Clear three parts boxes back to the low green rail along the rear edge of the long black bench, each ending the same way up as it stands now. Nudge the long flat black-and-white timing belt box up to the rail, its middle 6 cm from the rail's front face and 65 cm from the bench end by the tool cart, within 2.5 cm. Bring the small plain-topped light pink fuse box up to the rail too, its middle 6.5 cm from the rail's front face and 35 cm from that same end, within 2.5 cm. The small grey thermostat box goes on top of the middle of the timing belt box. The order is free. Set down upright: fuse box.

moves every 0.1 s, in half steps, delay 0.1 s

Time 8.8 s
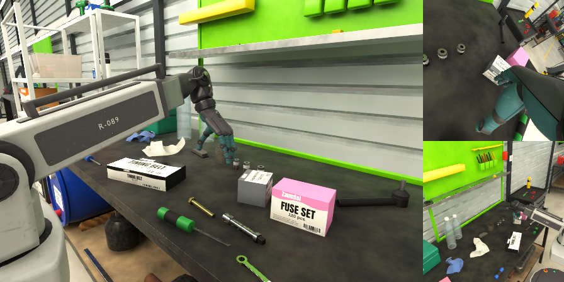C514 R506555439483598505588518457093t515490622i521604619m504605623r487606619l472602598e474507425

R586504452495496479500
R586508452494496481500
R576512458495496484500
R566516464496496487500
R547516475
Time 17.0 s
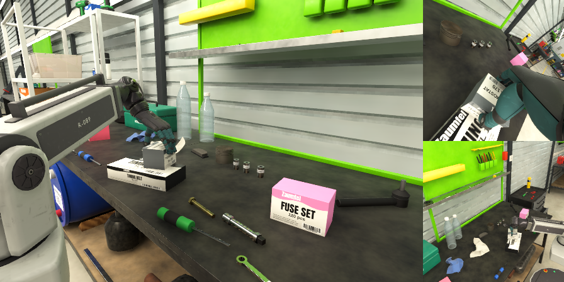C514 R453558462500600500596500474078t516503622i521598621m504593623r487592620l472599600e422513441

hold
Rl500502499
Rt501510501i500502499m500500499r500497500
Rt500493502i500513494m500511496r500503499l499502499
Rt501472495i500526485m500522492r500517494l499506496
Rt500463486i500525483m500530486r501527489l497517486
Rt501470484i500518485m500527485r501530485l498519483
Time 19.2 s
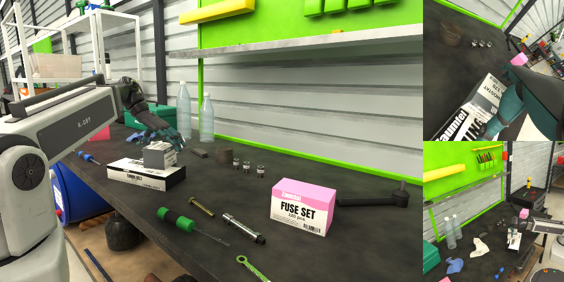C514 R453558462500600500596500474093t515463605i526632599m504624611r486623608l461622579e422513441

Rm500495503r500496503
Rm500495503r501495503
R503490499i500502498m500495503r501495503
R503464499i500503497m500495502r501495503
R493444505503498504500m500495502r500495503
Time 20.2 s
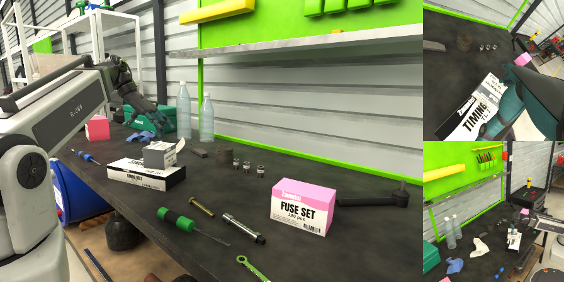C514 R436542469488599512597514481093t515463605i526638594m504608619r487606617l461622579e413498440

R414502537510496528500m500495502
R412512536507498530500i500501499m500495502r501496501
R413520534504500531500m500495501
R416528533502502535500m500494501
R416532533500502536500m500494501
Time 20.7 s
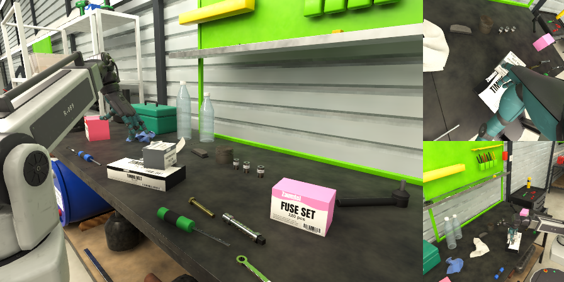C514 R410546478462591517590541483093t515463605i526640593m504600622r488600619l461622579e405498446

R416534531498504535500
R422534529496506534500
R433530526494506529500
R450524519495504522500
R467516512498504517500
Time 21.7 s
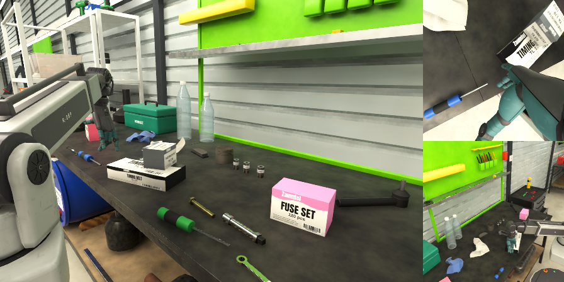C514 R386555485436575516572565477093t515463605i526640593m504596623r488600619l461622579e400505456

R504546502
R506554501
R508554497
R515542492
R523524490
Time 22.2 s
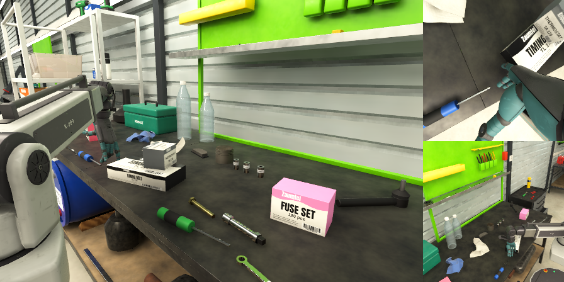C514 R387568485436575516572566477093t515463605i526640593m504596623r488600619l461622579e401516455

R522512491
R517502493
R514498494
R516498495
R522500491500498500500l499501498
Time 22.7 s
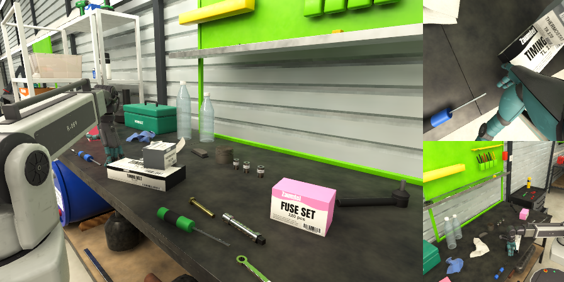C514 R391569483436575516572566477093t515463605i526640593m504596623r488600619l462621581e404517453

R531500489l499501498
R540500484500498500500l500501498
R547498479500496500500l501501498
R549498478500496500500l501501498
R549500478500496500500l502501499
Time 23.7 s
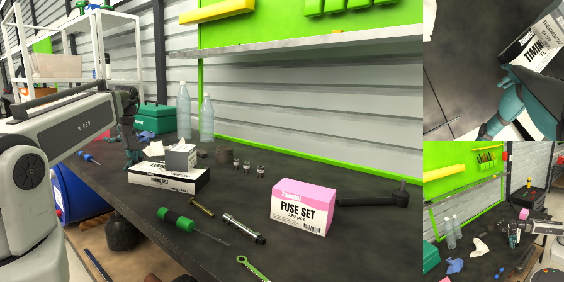C514 R415569472435575511573566482093t515463605i528639593m504596623r488600619l463619583e423518443

R548498477500496500500i498504495l497501498
R548500477500494500500i498503496
R545500478i498502498l500501498
R533500483498496499500i499500500
R521500490i500499502l502503497
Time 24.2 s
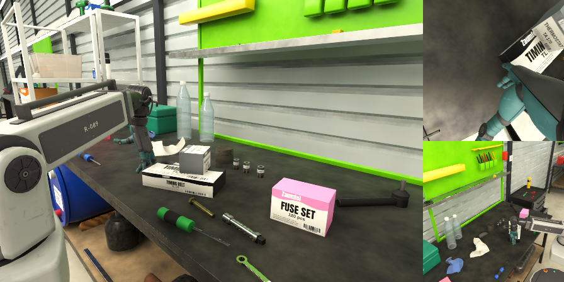C514 R425569467434575509573566485093t515463605i525642590m504596623r488600619l461620581e431518439

R511500497i502497503l503502498
Ri502498502l503502498
Ri501500500l502502498
Rl500501498
Rl497500499
Rl496500499
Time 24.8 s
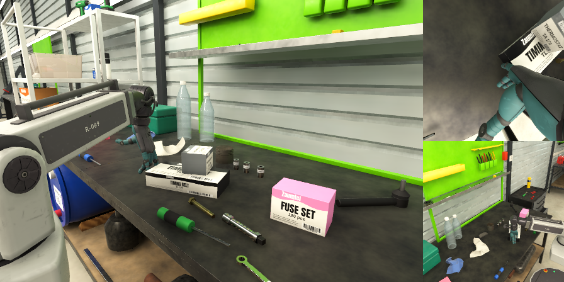C514 R427569466435575508574566485093t515463605i527640592m504596623r488600619l464622580e433518439

Rl496500499
R512498495l499499501
R523498490500498500500l501499502
R535498484l502499502
R543498482500496500500l503499501
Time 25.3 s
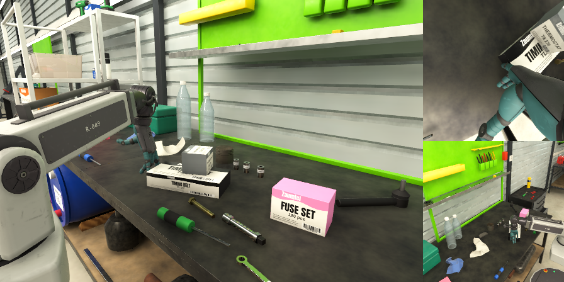C514 R430569465435575508574566485093t515463605i527640592m504596623r488600619l461619583e436517437

R547498479500494500500i500501499l502502498
R547498479500494500500i500502498l501504495
R547498479500494500500i499502498l500504495
R546498476500494500500i500502498l499501498
R546500476500492500500l497501498
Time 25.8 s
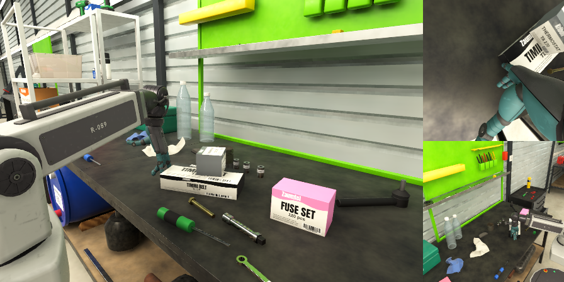C514 R442569459434575505574566489093t515463605i527641591m504596623r488600619l464621581e446517433

R546500476501492498500i501501498l496501499
R546500476501492498500l495501498
R546500476500492500500i500502498l496501498
R546500476498492499500l499501498
R546500476498492499500l502502498
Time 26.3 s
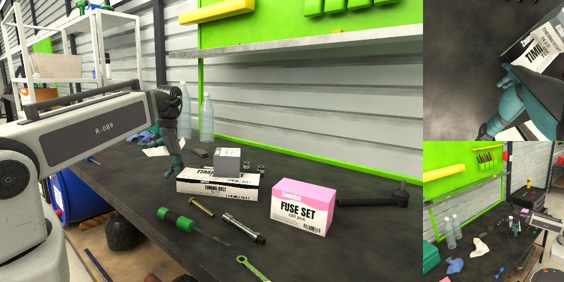C514 R454569453434575500575566495093t515463605i527642590m504596623r488600619l458620581e456517428

R545500478500492500500i499502498l503502498
R548500477500492500500l504501498
R548500477500492500500l503502497
R545500478500492500500l503502498
R538500483i500501498l501500500
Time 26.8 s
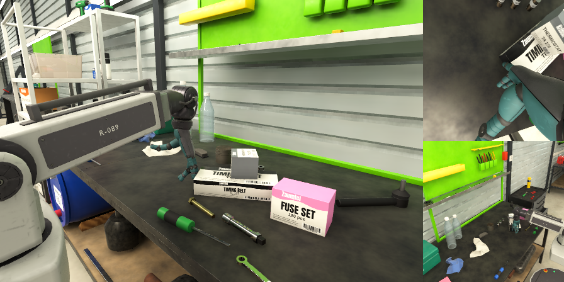C514 R465569447434575496575566500093t515463605i527643588m504596623r488600619l463621580e464517425

R525500490498496499500i501500500l499499502
R513500496i501499501l497498503
R507500499l497498502
Ri500499501l496500499
R503500499i500497504l498501498
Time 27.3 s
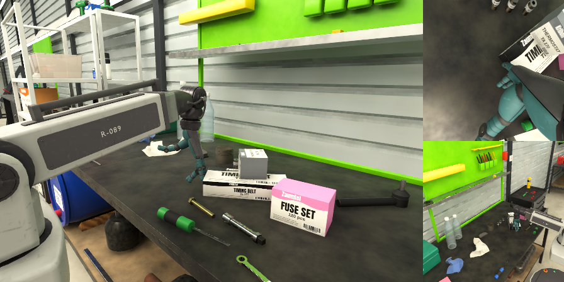C514 R471569445434575493575566502093t515463605i527642590m504596623r488600619l461619583e469517424

Ri499497504l500501499
Ri499498502l503501499
Rl504501499
Ri500501499l502501499
Ri500500501l499500500
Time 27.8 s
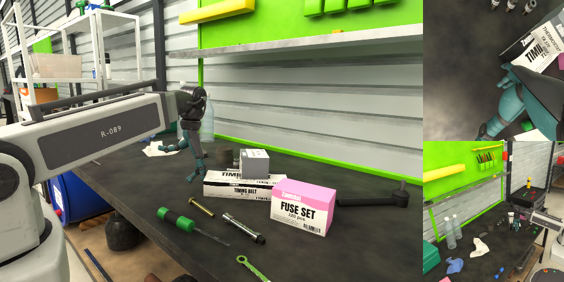C514 R471569445435575493575566502093t515463605i527639593m504596623r488600619l463621581e469517424

Ri500500501
Ri500500499l498500500
R509500496503498499500i500502498
R520500488503496499500
R532500482502494501500i500502498l500501498
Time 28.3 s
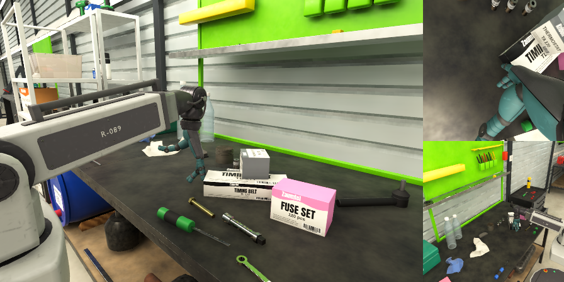C514 R471569444435576493576565503093t515463605i527640592m504596623r488600619l462620582e469517423

R541502478503492499500l501502498
R543502477503490499500
R545502478503490499500i500501498l501502497
R549502480501492498500l500501498
R549500480501492498500l499501498
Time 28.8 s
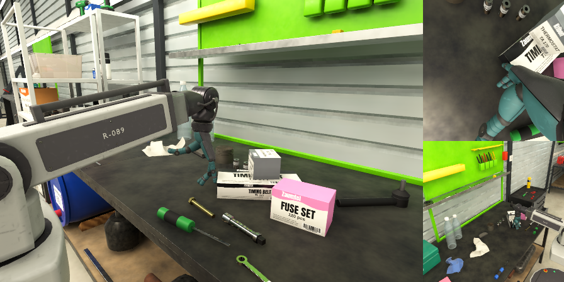C514 R481569439436576490575565510093t515463605i527642590m504596623r488600619l463620582e477517418

R549500483503492499500i501502498l498501498
R550502485503492499500l496501498
R549502487501492498500
R551500488501494498500i500502498l498500500
R551500493501494498500l500499502
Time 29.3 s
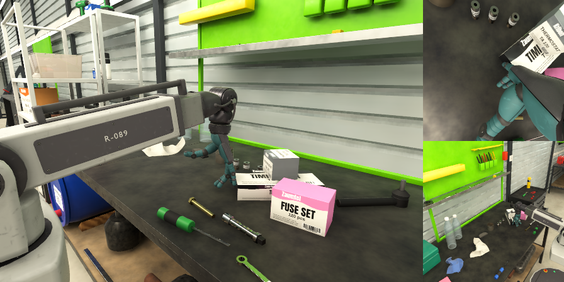C514 R496569434437577487575564518093t515463605i528643589m504596623r488600619l460620581e490517415

R552500495501494498500l503499502
R552500495501496498500i499502497l503500500
R553500498502496501500i498502497l503502498
R552502500i497502497
R553502502501498498500l500502497
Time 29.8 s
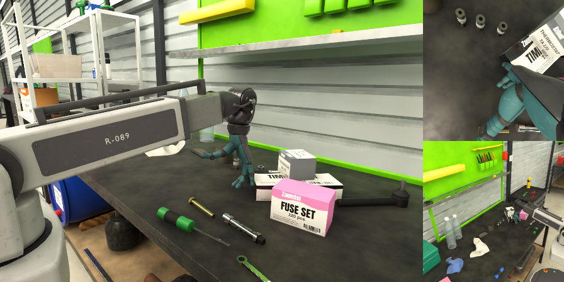C514 R509569433437577485573564522093t515463605i527643588m504596623r488600619l463620582e504517415

R551500506i499500500l498501498
R551500506i500498502l497501498
R550500508i502497504l496501498
R550500512501502498500i502497504
R543502513i501498503
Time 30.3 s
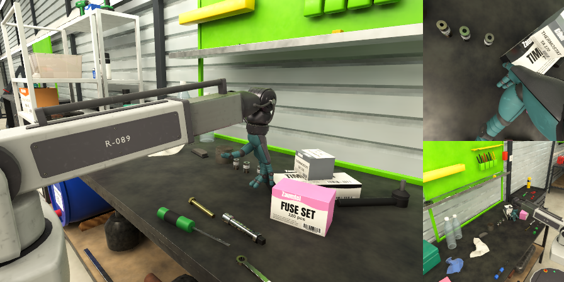C514 R522570435438577485574564522093t515463605i526642590m504596623r488600619l461620582e513517418

R533502510498502499500l502501499
R520500506l504501500
Rl504500501
R503500499l504500500
Ri500500499l502501499
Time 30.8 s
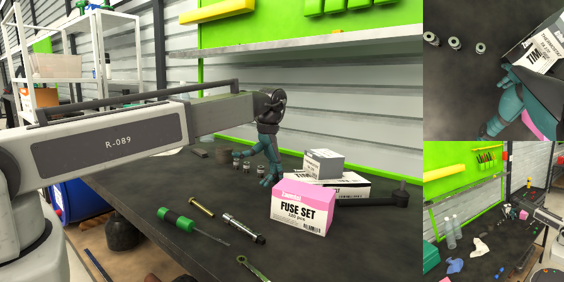C514 R529570437438577485574563521093t515463605i527640593m504596623r488600619l463620582e520517420

Rl499501499
Rl497501499
Ri500500501l496501499
R499500502i500499502l496500499
Ri500500501l496500499
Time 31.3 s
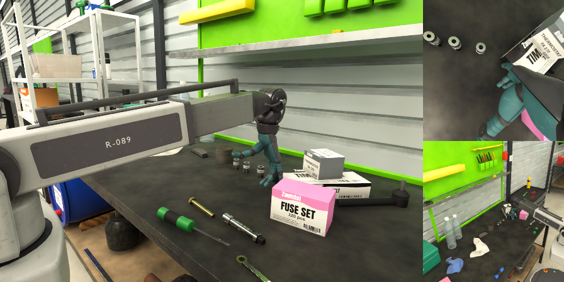C514 R529570437438577485574563521093t515463605i527640593m504596623r488600619l461620582e520517420

Rl498501498
Ri500501499l501501499
Ri500502498l504501499
R498492499t500502501i495478518m500497500r500497500l509502498
R489470499t500506504i494467525m500495500r500494500l509499501
R485448494504502497500t500508507i495467523m500495500r500494500l507496505
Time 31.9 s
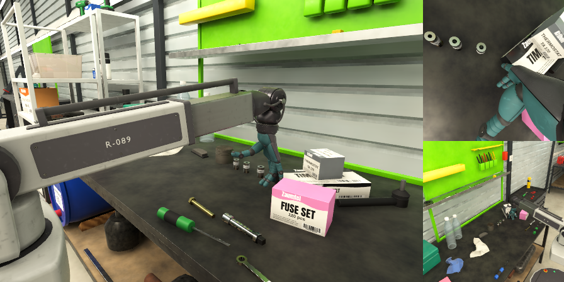C514 R528568437438577485575563521093t515464606i524630603m504594623r488599619l466622580e518515420

R499436479510508489500t500509508i498478511r500494500l504494508
R522436462515516479500t500512508i500486506r500495500l502494507
R551452445520522470500t500512506i500489503l501493507
R569470436525526465500t500512505i500493502l501492507
R579486435525528465500t500511505i500495501l501491508
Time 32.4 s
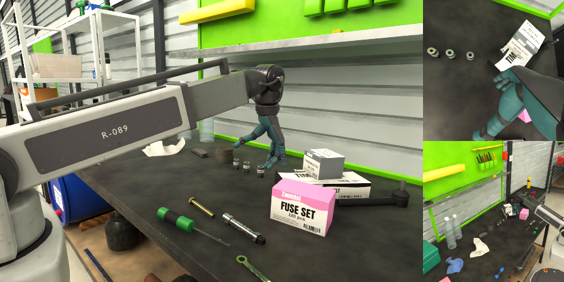C514 R535554428453588504587546518093t515481618i521597621m504590623r488591619l471613590e514503402

R584498438521526468500t500511503i500498500l500490507
R590510447516522472500t500511502i500499501l500491506
R591518459515518476500t500511500i500496501l500491505
R586520472515514480500t500509500l501493504
R576520483512510486500t500505500
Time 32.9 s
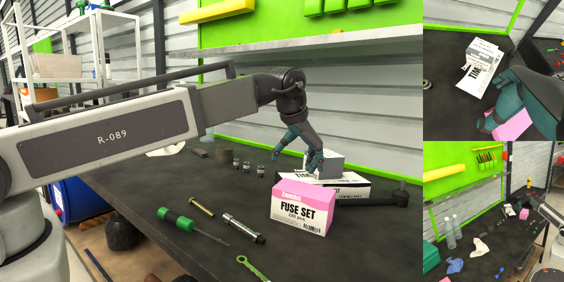C514 R557554416478594527598521506080t515496622i521593622m504590623r488590619l472600599e518508388

R556516491507506490500t500505500l500497501
R534512495504502493500t500503500i500498500m500499500l500496502
Rt500503500i500500501m500500501l500496502
R504502502m500500501
Rm500501500
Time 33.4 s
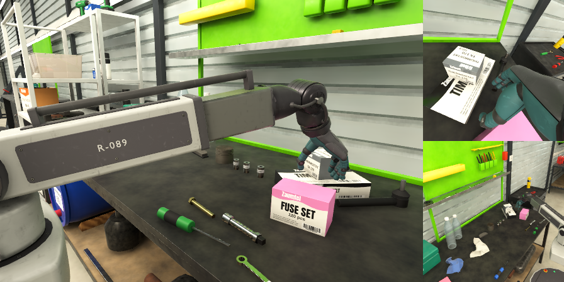C514 R570557413487593534599513502070t515504622i521589622m504590623r488590619l472592603e525513384

Rm500500499
R502508501
R501528503500502500500
R500546504
R500552504
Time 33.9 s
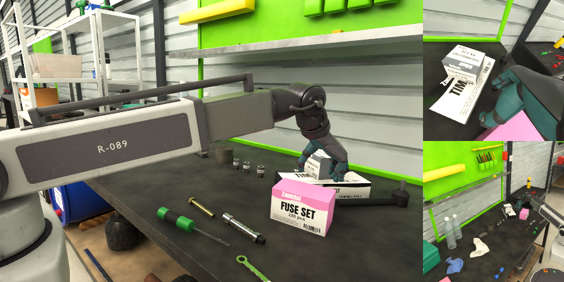C514 R570560414487593534599513502070t515505622i521590623m504590623r488590619l472591604e525515384

R501552507
R500544513
R499532520
R500516518
R501504516
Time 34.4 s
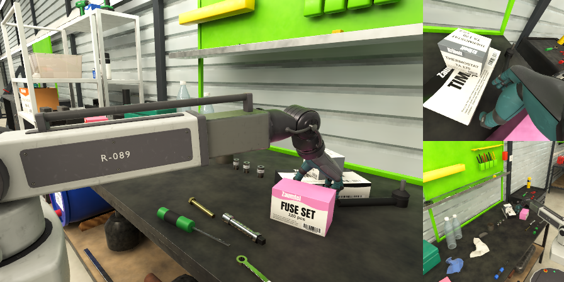C514 R569573417487593534599513501070t515505622i521590623m504590622r488590619l472591604e525526387

R500500513500502500500
R498500512501504498500
R495500513499506497500
R494502517499508497500
R494502520499510497500
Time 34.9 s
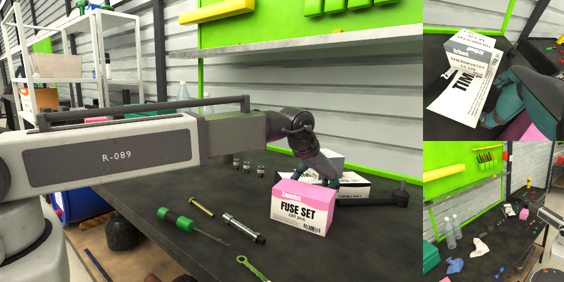C514 R569573420489593535599512498070t515505622i521590623m504590622r488590619l472591604e523526390

R493502526500512496500
R492502534500516496500
R491502540498520495500
R490502549499524493500
R493504557499528493500t502499500
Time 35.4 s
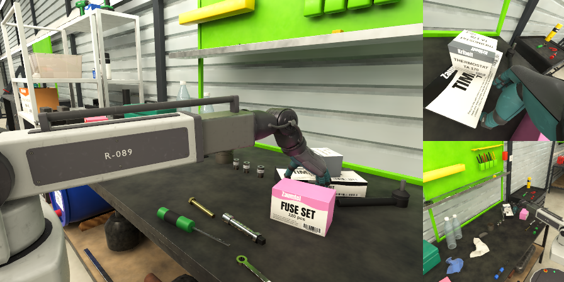C514 R566573429499594535598508483070t514505622i521590623m504590622r488590619l472591604e516527403

R496504561499530493500
R498502560499528493500
R501502559498528495500i501500500
R505502561498530495500
R509502561500530496500
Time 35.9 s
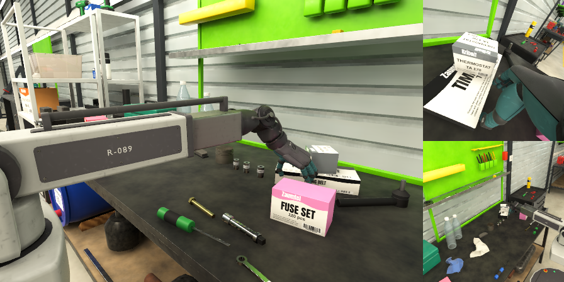C514 R565574445514593533590502456071t515504622i521590623m504590622r488590619l472591604e512529424

R513502558500528496500i501500500
R515502557499528497500t502501501
R518502557501528498500
R521500556502528496500
R524500553502528496500t501501500
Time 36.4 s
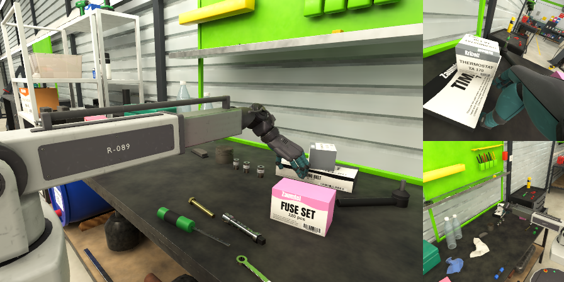C514 R569574461526593527574499433070t516505623i522590623m504590622r488590619l472591604e516530447

R529500553503528499500
R530500551503528499500
R533498546504528497500
R531500541504524497500i499500500
R523500530503516499500t500500499
